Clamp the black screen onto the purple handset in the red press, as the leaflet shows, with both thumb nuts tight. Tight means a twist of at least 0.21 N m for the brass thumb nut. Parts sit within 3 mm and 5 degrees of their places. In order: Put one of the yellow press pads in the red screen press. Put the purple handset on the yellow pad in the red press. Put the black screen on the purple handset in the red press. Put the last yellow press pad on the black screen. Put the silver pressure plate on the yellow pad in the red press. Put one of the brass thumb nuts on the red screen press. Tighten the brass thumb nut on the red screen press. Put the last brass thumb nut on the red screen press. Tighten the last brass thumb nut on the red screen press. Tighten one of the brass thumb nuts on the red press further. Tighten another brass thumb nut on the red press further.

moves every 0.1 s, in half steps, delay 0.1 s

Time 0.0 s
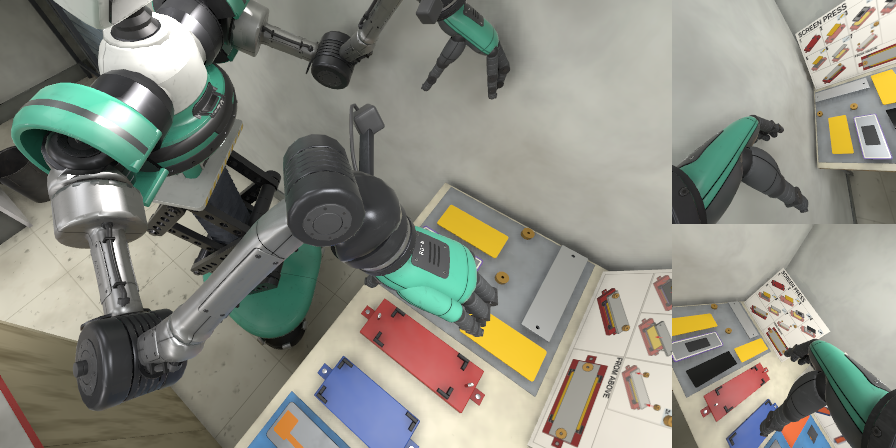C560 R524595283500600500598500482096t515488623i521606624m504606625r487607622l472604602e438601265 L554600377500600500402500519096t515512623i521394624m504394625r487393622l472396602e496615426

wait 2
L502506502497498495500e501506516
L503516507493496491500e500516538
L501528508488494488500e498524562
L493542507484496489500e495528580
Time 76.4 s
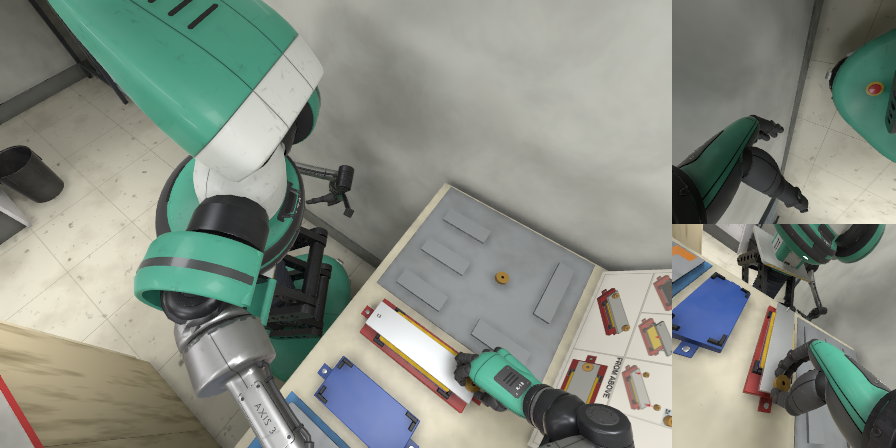C560 R557665262500600499456500590019t517529624i524561625m506565624r490543556l478542551e491615224 L477744415420560508443430456096t515512623i521394624m504394625r487393622l472396602e423670413

R500502500500610498500
R500502500500610498500t499515496m500491497
R500502498500610498500e406490466
R500502498500608498500
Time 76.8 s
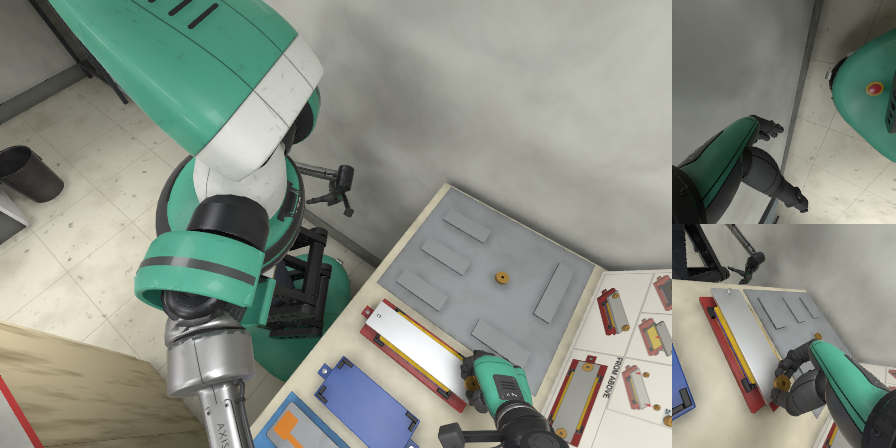C560 R557665263499600499531501595018t516530624i524561625m507565625r490543556l478542551e473614216 L477744415420560508443430456096t515512623i521394624m504394625r487393622l472396602e423670413

R500502498500604498500
R498502498500602498500
R499502496500598498500
R499502496500596498500t501512496
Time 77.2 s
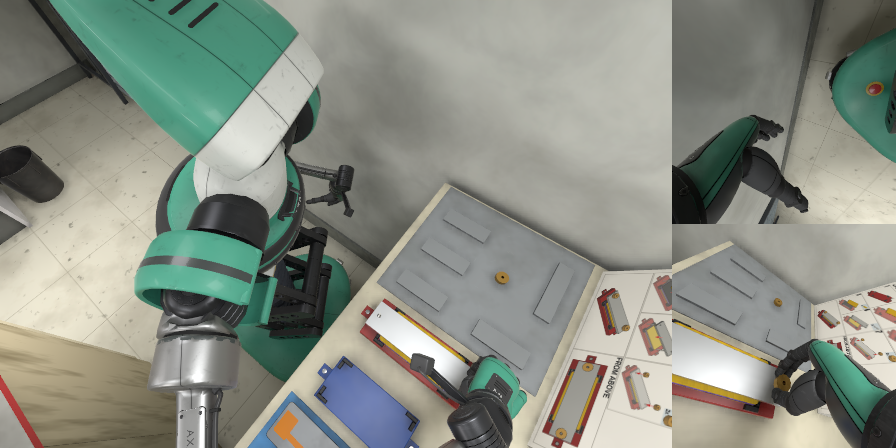C560 R557665263500600500585500552018t516531624i524561625m507566625r490543556l478542551e461614213 L477744415420560508443430456096t515512623i521394624m504394625r487393622l472396602e423670413

R499504496500598500500
R499504496500602500500
R498502498498604500500e544494505
R496502497498608500500
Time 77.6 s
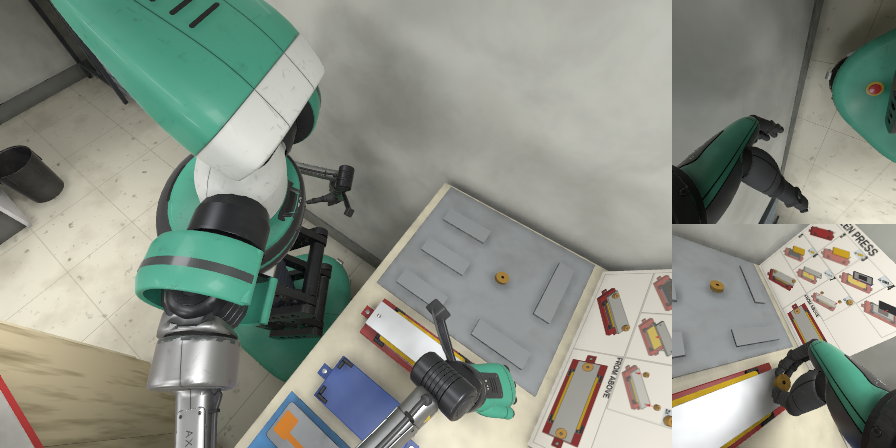C560 R557665264500600501599500485018t516531624i524562625m507567625r490543556l478542551e464613214 L477744415420560508443430456096t515512623i521394624m504394625r487393622l472396602e423670413

R496502497498610502500t500513496i498491497m499488495
R496502497498610502500i498490497
R494502499498610502500e603496541
R494502499498610502500t500514496
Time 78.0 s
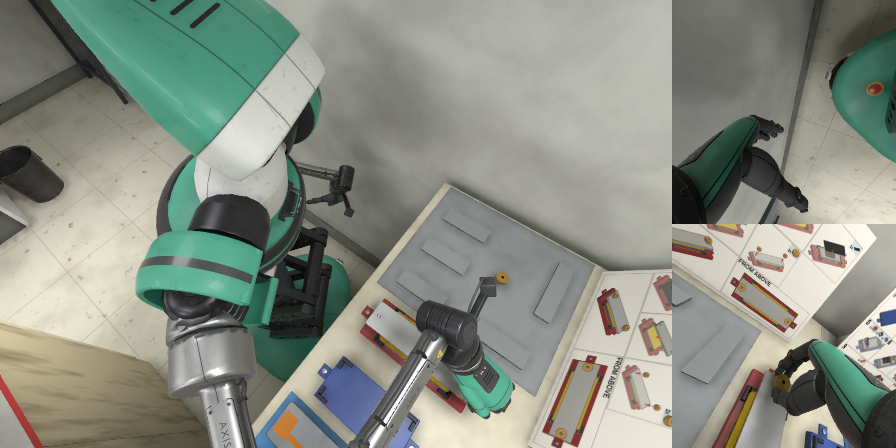C560 R558665263501600501561500421018t517531624i525562625m507566625r490543556l478542551e483613220 L477744415420560508443430456096t515512623i521394624m504394625r487393622l472396602e423670413

R494502501499608504500e590490554
R493502503499608504500e582468558
R493502503499590504500e557458546
R491500503497550504500
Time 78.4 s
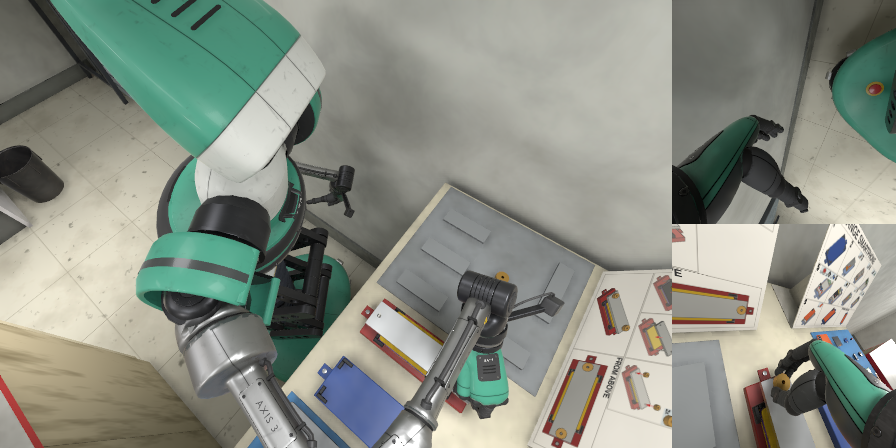C560 R558666263501600500494501400018t518531624i525562626m507566624r490543556l478542551e498608230 L477744415420560508443430456096t515512623i521394624m504394625r487393622l472396602e423670413

Rt498513496
R491502503500502502500
hold
R493502505500492502500t498507498i498494498m500494498e498490500
R495502503500478502500t500501500i500499500m500499500e491480494
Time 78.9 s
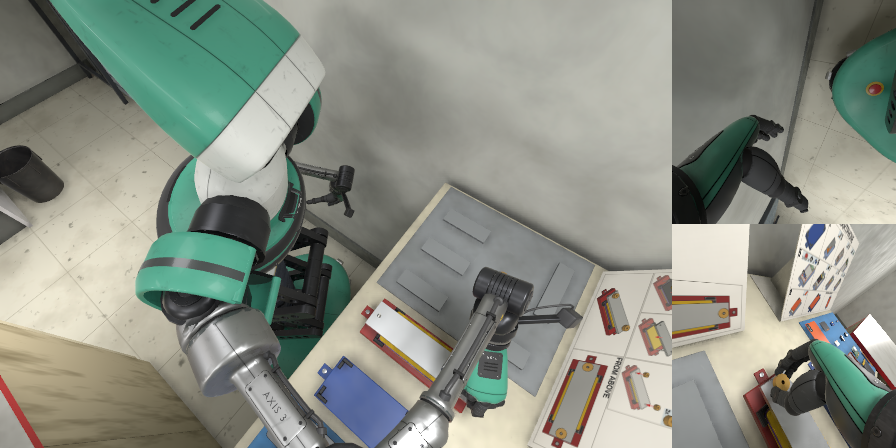C560 R558666263501600500487500401018t518531624i525562626m507566624r490543556l478542551e499606231 L477744415420560508443430456096t515512623i521394624m504394625r487393622l472396602e423670414

R496502501502454502500t500499500i500501500m500501500
R496502501502424502500t500498500i500501500m500501500e453486466
R496502501500402502500t499498500i500502500m500502500
R496500501500392500500t499498500i500502500m500502500
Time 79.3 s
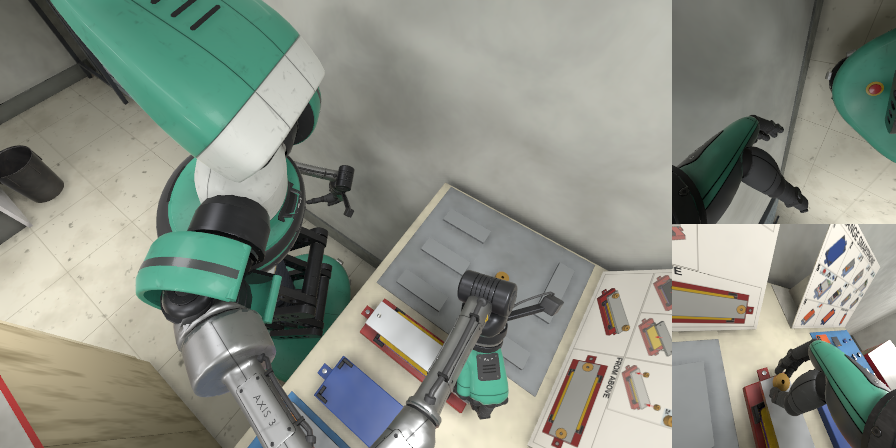C560 R558666263500600500526500403023t519529624i525565626m507568625r490543556l478542551e491603225 L477744415420560508443430456096t515512623i521394624m504394625r487393622l472396602e423670414

R496500501500392500500t498494500i500508499m500507500r500499502l500499501
R498498500500392500500t498494500i499509499r500498506l501498505
R498500500500390500500t498495500i499505499m500504500r500499504l500499504
R498500498502390498500t498498500i499501500m500499500r500497504l500499503
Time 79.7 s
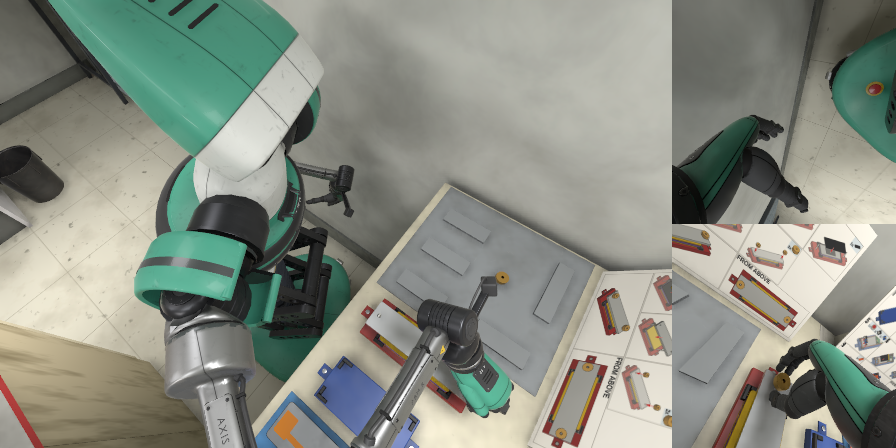C560 R557666263499600500585501448036t517523624i525573625m507574625r490541559l478540554e472608216 L477744415420560508443430456096t515512623i521394624m504394625r487393622l472396602e423670413

R498498498502394498500r500498504l500500502
R499498496502400498500t499499500
R500500498502404498500i500499500l501500502
R500500498502406498500r500500502
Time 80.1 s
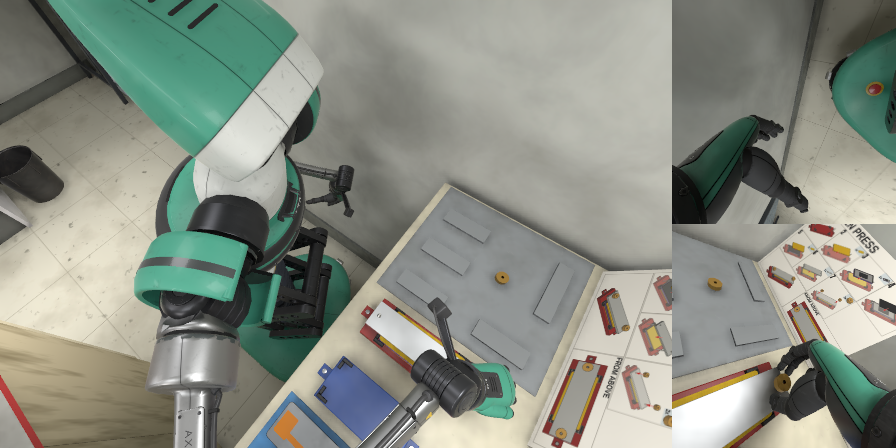C560 R557666263499600500598501518036t515522624i524573625m507573625r490539564l478540556e461611213 L477744415420560508443430456096t515512623i521394624m504394625r487393622l472396602e423670413

R500498498502408498500l500500502
R500498498502406500500r500501501l500500502e530490503
R500498498502402500500r500501501
R502498498502396498500
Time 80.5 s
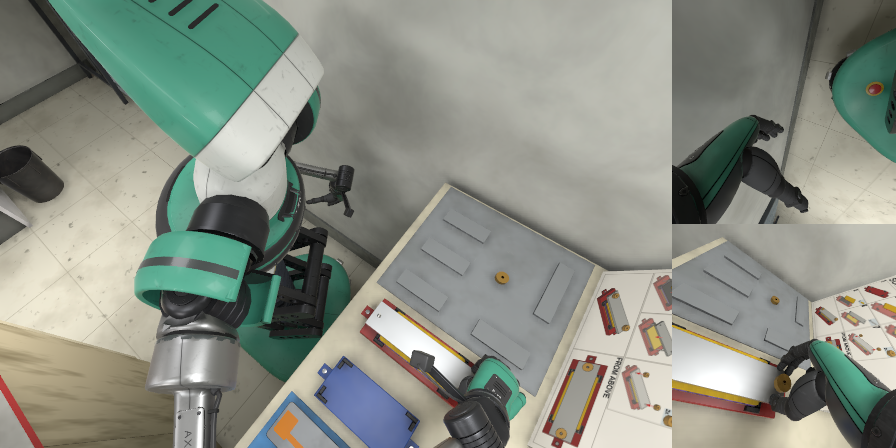C560 R557666263499600499567501575036t515521624i524572625m507573625r490540566l478540559e466610214 L477744415420560508443430456096t515512623i521394624m504394625r487393622l472396602e423671414

R502498500502392500500l501499501
R502498500502392500500
R502498500500392500500e593496540
R500500500500392502500
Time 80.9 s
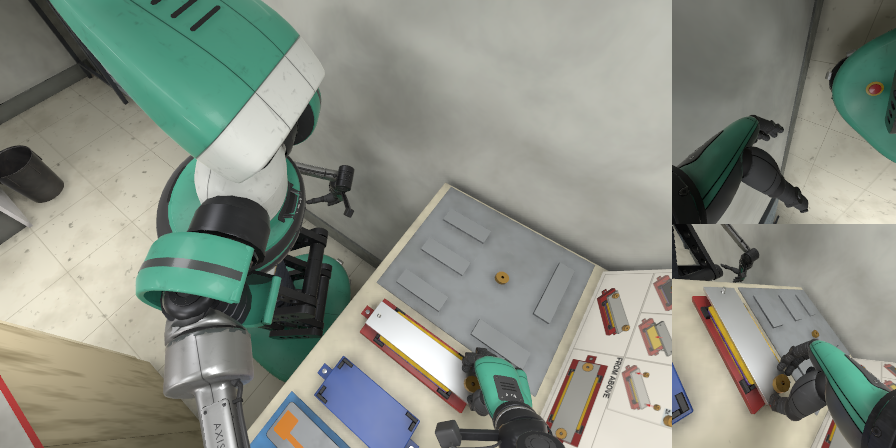C560 R557666262501600500498500600036t515521624i524572625m507573625r490540566l479539560e483610220 L477744415420560508443430456096t515512623i521394624m504394625r487393622l472396602e423671414

R500500500500392502500e588492553
R500500500500392502500e584488559
R502498500498392502500
R502496502498418502500
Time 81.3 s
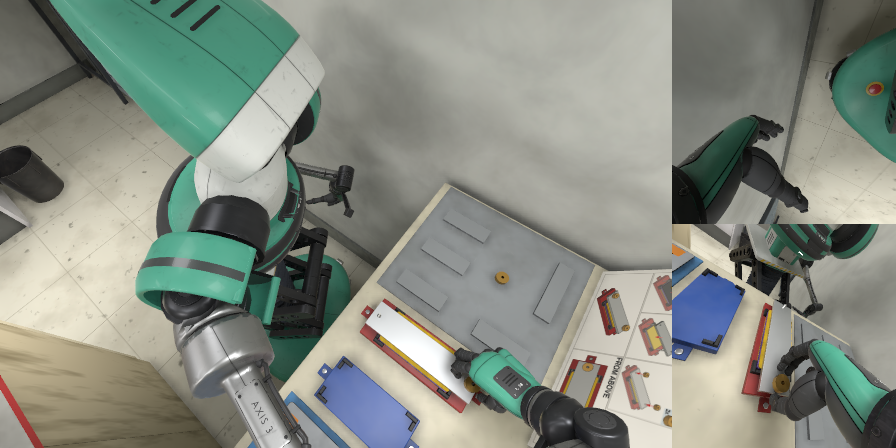C560 R557666262501600501429500571036t515521624i524572625m507573625r490540566l479539560e499608231 L477744415420560508443430456096t515512623i521394624m504394625r487393622l472396602e423670414

R500500502498460502500
hold
hold
R498500498
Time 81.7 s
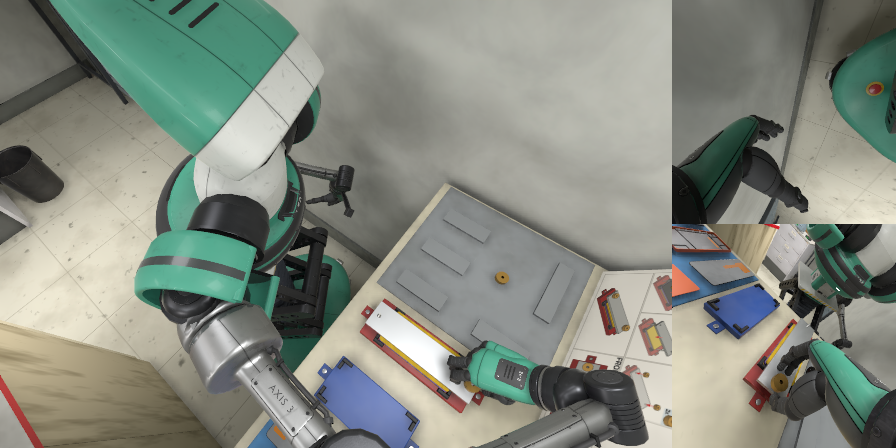C560 R558666263500600500413500549036t515521624i524572625m507573625r490540566l479539560e502608233 L477744415420560508443430456096t515512623i521394624m504394625r487393622l472396602e423670413

R498500498500502500500t500505500i500494500m500495500
R496498497500508500500t500510500i500490500m500490500e497492495
R498498498500518500500t500508499i499496499m500497499r500500499l500500499
R498498498500530500500t500499500i500499500m499500500r500500499l500501500
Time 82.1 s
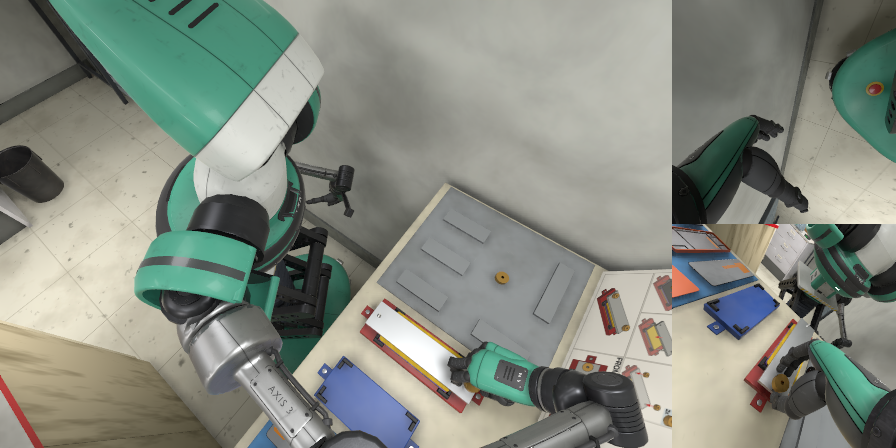C560 R557666262500600500415500553025t515526624i524565625m507566625r490540566l479539560e501607232 L477744415420560508443430456096t515512623i521394624m504394625r487393622l472396602e423671413

R498500500500552500500i500498500m500496500
R498500500500574500500t501511497i499494499m500494499l500500499
R498500500500592500500t502525492i498488496m500489496r500500497l500500497e435500453
R498500500500604500500t504534486i498485494m499485493
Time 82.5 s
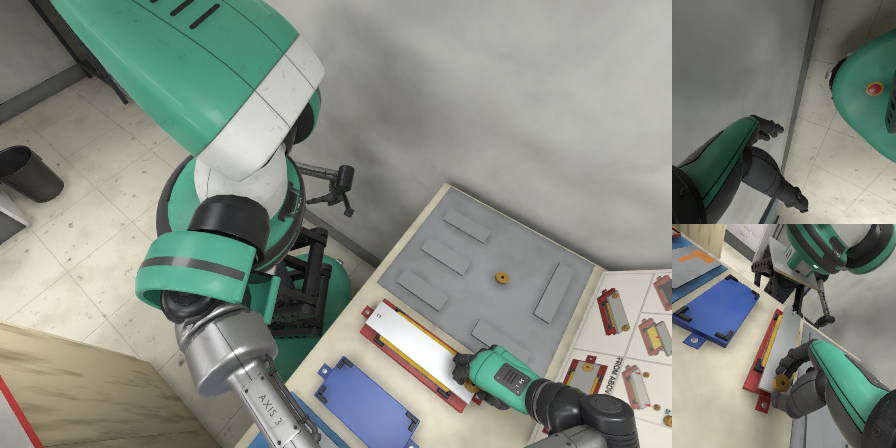C560 R557666262500600499443500582021t515528624i523563625m507565625r490540565l479539559e493608225 L477744415420560508443430456096t515512623i521394624m504394625r487393622l472396602e423671414

R498498500500610498500t505532487i498486495r500500497l501501497
R498498500500610498500i498486495m499484493r500500497l501501498e400504453
R498498502500610498500t505530488m499485493l501501498
R498500502500610498500t505527490i498487496m499486494r500500497l500500498
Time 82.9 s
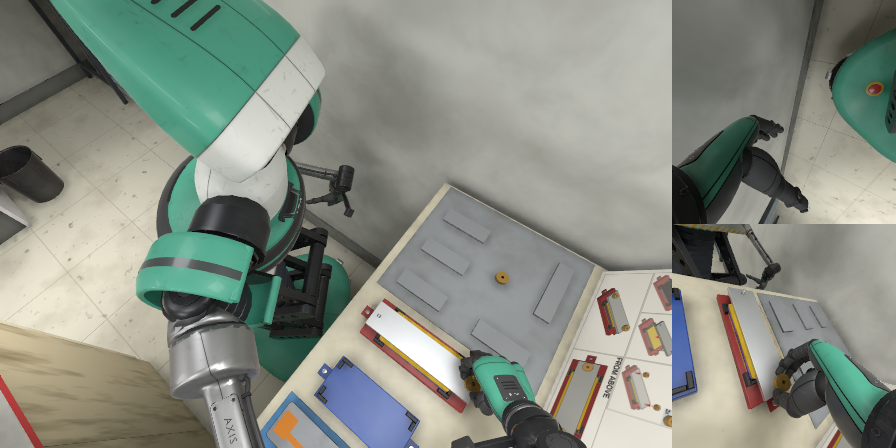C560 R557666262499600499516501599019t514530623i524562624m506565624r490540561l479540555e474609216 L477744415420560508443430456096t515512623i521394624m504394625r487393622l472396602e423671414

R498500500500604498500t504525491i498488496m500487495l500500498
R498500500500600498500t504522493i498490497m500489496r500501497l500500498e438502486
R500500502500596498500t503519494l500501498
R500500502500594498500t503518495i498490497m500489496r500501498l500501498
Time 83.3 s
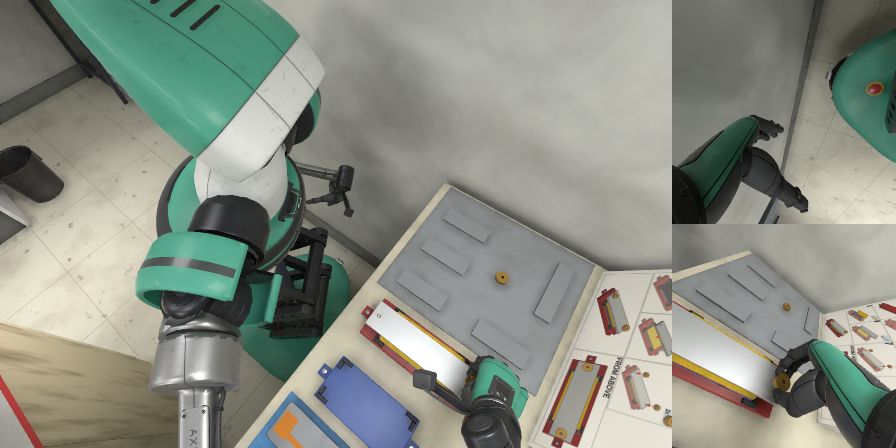C560 R557666262499600500578501563019t515530623i524563625m506565625r490541558l478541553e462610213 L477744415420560508443430456096t515512623i521394624m504394625r487393622l472396602e423671414

R500502500500592500500t503517495i498491497m500490496r500501499
R500500500498594500500t503516495r500501499
R498500500498596500500
R498500500498602500500t503515495i498491497r499501499e557478512
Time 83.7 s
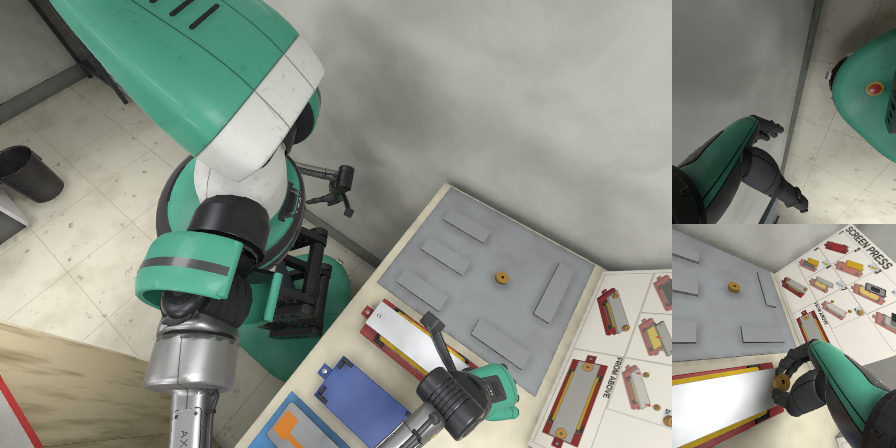C560 R557666263500600501600500502019t515530624i524563625m506566625r490542557l478541551e463609213 L477744415420560508443430456096t515512623i521394624m504394625r487393622l472396602e423671413

R500500500498608500500
R500500500498610500500t502517495i498489497m500489496r500501499
R500500500498610502500t502519494i498488496e606474544
R500500500498610502500t502520493
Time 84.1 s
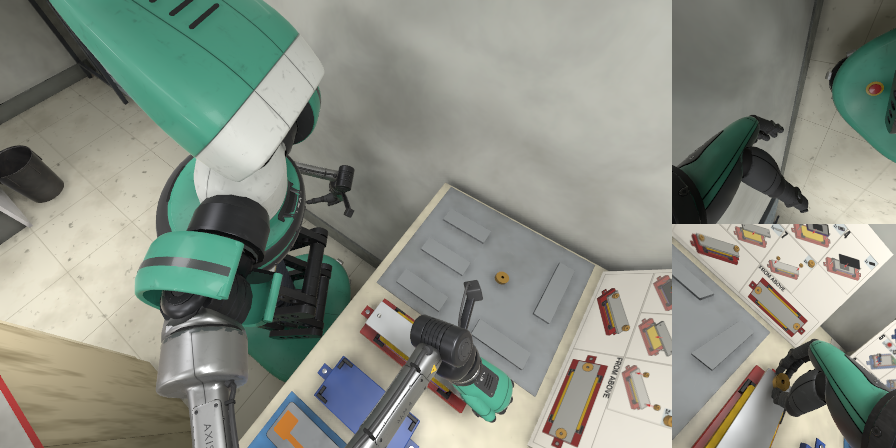C560 R557666263501600502575500434020t516530624i524564625m506565625r490543556l478542551e480604219 L477744415420560508443430456096t515512623i521394624m504394625r487393622l472396602e423671413

R500500500498610502500t502519493e596482557
R498500500498610502500
R498500500498602502500e571478559
R498500500498566502500e542476539
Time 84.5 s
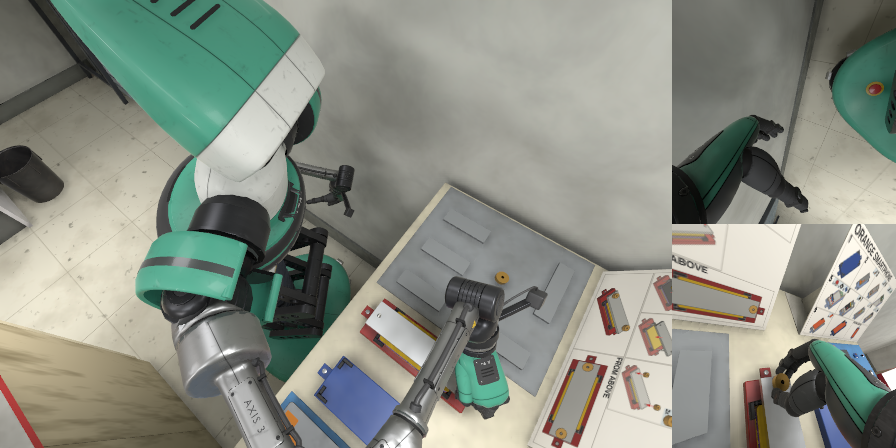C560 R558666263501600501507501400019t516530624i524564625m506565625r490543556l478542551e497601230 L477744415420560508443430456096t515512623i521394624m504394625r487393622l472396602e423670413

hold
R498498500500504500500
Rt500520494
R498500500500498500500t500515495i498491497m500492497
